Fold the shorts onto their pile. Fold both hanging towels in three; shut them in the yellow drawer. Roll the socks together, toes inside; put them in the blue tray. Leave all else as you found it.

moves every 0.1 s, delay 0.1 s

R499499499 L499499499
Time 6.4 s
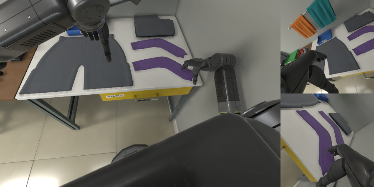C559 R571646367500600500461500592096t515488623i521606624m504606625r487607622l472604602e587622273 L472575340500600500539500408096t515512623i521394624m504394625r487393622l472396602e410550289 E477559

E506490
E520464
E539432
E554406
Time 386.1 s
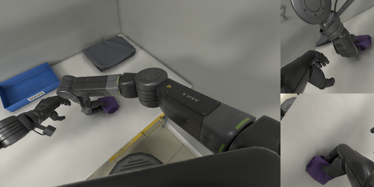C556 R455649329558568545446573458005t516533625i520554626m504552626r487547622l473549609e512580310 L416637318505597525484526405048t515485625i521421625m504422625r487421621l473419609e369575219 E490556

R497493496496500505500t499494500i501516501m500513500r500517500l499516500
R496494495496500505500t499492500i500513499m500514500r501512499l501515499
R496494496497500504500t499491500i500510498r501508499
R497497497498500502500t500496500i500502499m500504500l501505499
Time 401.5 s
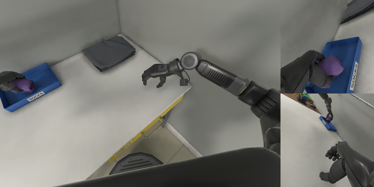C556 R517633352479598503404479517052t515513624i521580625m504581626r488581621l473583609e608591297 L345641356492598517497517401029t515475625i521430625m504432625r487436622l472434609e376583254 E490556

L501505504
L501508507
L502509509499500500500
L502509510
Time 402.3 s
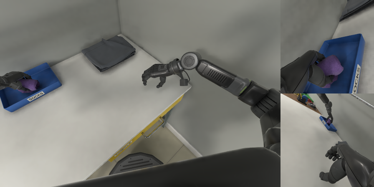C556 R517633352479598503404479517052t515513624i521580625m504581626r488581621l473583609e608591297 L345649363492598515498515401029t515475625i521430625m504432625r487436622l472434609e383586267 E490556

L501505506
L502502503
L501500500i500501500
L500500499
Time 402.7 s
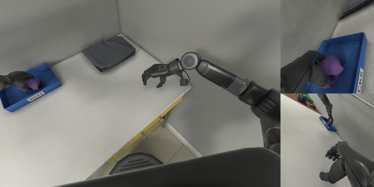C556 R517633352479598503404479517052t515513624i521580625m504581626r488581621l473583609e608591297 L345652366492599514497514401029t515475625i521430625m504432625r487436622l472434609e388585275 E490556

hold
hold
hold
hold
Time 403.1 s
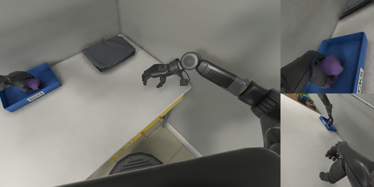C556 R517633352479598503404479517052t515513624i521580625m504581626r488581621l473583609e608591297 L345652366492599514498514401029t515475625i521430625m504432625r487436622l472434609e389584276 E490556

L501498499
L501497499t500501500i500499500m500498500r500498500l500498500
L501494499t500513502i500487502m500487502r500485502l499485501
L501494499t500527501i500474501m500474501r500475502l498475499
L501495499t500530499i500472500m500471500r501471500l500474496
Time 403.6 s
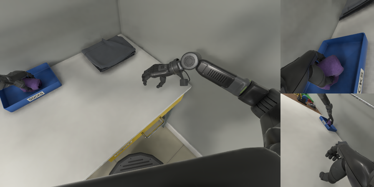C556 R517633352479598503404479517052t515513624i521580625m504581626r488581621l473583609e608591297 L345651366492599514498514401045t515483626i521422627m504423627r487427624l471425611e388584275 E490556

Li500482498m500480498r501480499l501483495
L501498499r500486497l502491496
Lm500497499l501495498
Li500499500
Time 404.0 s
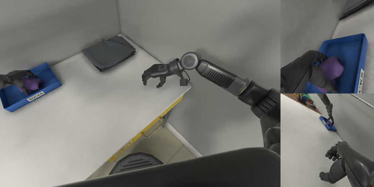C556 R517633352479598503404479517052t515513624i521580625m504581626r488581621l473583609e608591297 L345651366492599514497514401094t515508624i521399625m504399625r488400622l472402605e388585274 E490556

hold
Ll500498499
hold
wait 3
L501493499
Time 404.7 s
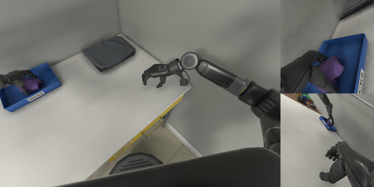C556 R517633352479598503404479517052t515513624i521580625m504581626r488581621l473583609e608591297 L345651366492599514498514401095t515509624i521398625m504398625r487398621l472398604e388585274 E490556

L501487499
L500478498
L501471498
L502468495501500499500
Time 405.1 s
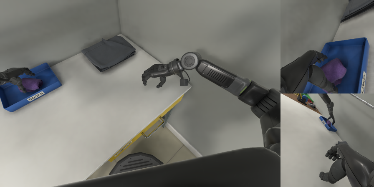C556 R517633352479598503404479517052t515513624i521580625m504581626r488581621l473583609e608591297 L345644366491599514498514401095t515509624i521398625m504398625r487398621l472398604e385584271 E490556

L503468492503500498500e482490476
L505469487504499498500
L507472484504499498500
L508480485503500498500
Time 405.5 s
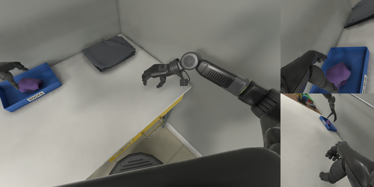C556 R517633352479598503404479517052t515513624i521580625m504581626r488581621l473583609e608591297 L346631362493598518499518402095t515509624i521398625m504398625r487398621l472398604e377580260 E490556

L506486489
L504493495501500499500
hold
hold
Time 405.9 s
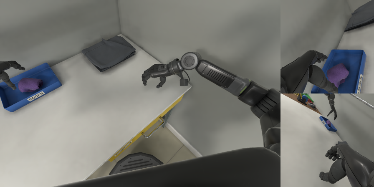C556 R517633353479598503404479517052t515513624i521580625m504581626r488581621l473583609e608591297 L348627359495598521499521402095t515509624i521398625m504398625r487398621l472398604e373578252 E490556

hold
L504498496
L509498491
L518498483501499500500
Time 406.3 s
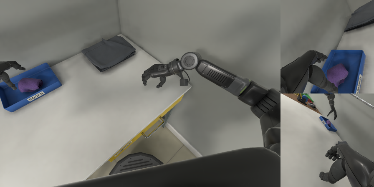C556 R517633352479598503404479517052t515513624i521580625m504581626r488581621l473583609e608591297 L349627358495598521499521402095t515509624i521398625m504398625r487398621l472398604e373578251 E490556

L525498477501498499500
L532499472
L536499469501499498500
L538499468501498498500
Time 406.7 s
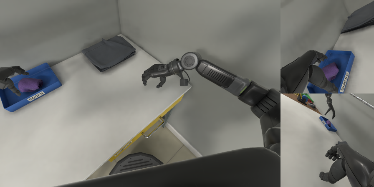C556 R517633353479598503404479517052t515513624i521580625m504581626r488581621l473583609e608591297 L360627348495597522501522402095t515509624i521398625m504398625r487398621l472398604e369574239 E490556

L538498468501498498500
L538499468
L537499469500498498500
L534499471500498498500
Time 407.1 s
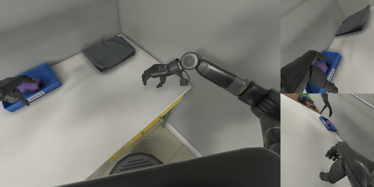C556 R517633353479598503404479517052t515513624i521580625m504581626r488581621l473583609e608591297 L376627334496597523504523403095t515509624i521398625m504398625r487398621l472398604e366566226 E490556

L529499475501499498500
L521499482
L513499490500499499500
L506499496
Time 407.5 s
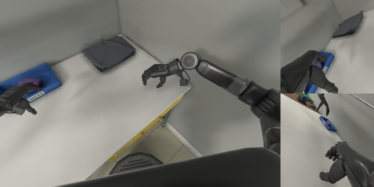C556 R517633353479598503404479517052t515513624i521580625m504581626r488581621l473583609e607591297 L387627325498597524506525403095t515509624i521398625m504398625r487398621l472398604e365558221 E490556

hold
hold
hold
hold
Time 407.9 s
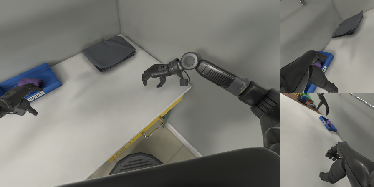C556 R517633353479598503404479517052t515513624i521580625m504581626r488581621l473583609e608591297 L388627325498597524507524403095t515509624i521398625m504398625r487398621l472398604e365558220 E490556

L500500499
L500501500
hold
hold
hold
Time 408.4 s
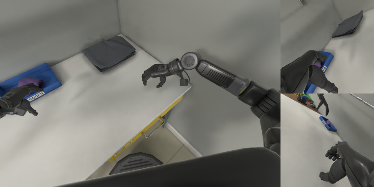C556 R517633353479598503404479517052t515513624i521580625m504581626r488581621l473583609e608591297 L388627325498597524507524403095t515509624i521398625m504398625r487398621l472398604e365558220 E490556

R500499499t500495500i500505500m500504500r500505500l500504500 L506500498500501500500t500504499i500496499m500496500r500496500l500497498
R499498497500501500500t500490500i500511500m500510500r500511500l500510499 L513501497500503500500
R499496495500502501500t500485500i500515500m500515500r500515500l500513497 L523504495500505500500
R498495493500503501500t500483500i500517500m500517500r500513500l500513495 L532506494500506500500
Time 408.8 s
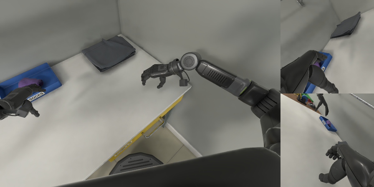C556 R517633352479598504404479518066t515507624i521588625m504587626r487588621l472591608e608591297 L391628324499597524504524403096t515512623i521396625m504395625r487394621l473398604e365558220 E490556

R498495492501504501500t500484499i500515499m500516500r500516500l500511495 L537507492500507500500
R497495491501504501500r500511500l499507496 L538507492500508500500
R497495492500504502500m500505499 L537507492500508500500
R497495493500504502500 L535507493500507500500
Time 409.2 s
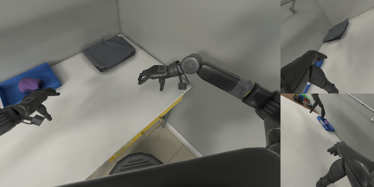C556 R515631349478597506405477523096t515489623i521604625m504606626r487606622l473602604e610590295 L406631321502597524494524403096t515512623i521396625m504394625r487394621l473398604e366563222 E490556

R498496494t500499500 L527505495500506500500
R499497496500501500500 L517503497500504500500
R499498498500501500500 L508501499
R500499500
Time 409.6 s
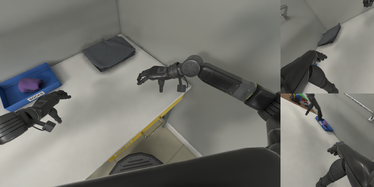C556 R514630347477597506407476526096t515488623i521604625m504606625r487606622l472601604e611590294 L416633319503597524487524404096t515512623i521396625m504394625r487394621l473398604e367569223 E490556

hold
hold
hold
hold
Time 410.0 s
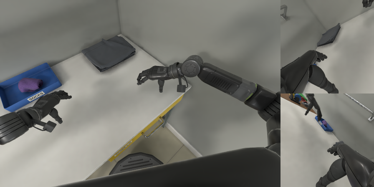C556 R514630347477597507407476527096t515488623i521604625m504606625r487606622l472601604e611590294 L416634319503597524487524404096t515512623i521396625m504394625r487394621l473398604e367570223 E490556

hold
hold
R501500500
hold
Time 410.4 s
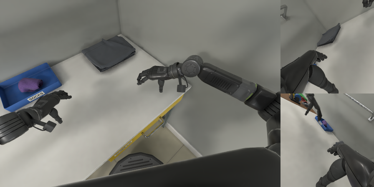C556 R514630347477597507407476527096t515488623i521604625m504606625r487606622l472601604e611590294 L416634319503597524487524404096t515512623i521396625m504394625r487394621l473398604e367570223 E490556

hold
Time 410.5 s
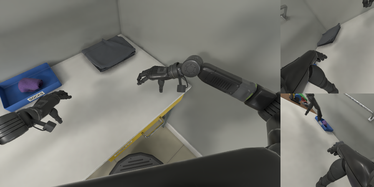C556 R514630347477597507407476527096t515488623i521604625m504606625r487606622l472601604e611590294 L416634319503597524487524404096t515512623i521396625m504394625r487394621l473398604e367570223 E490556

hold
hold
hold
hold
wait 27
done
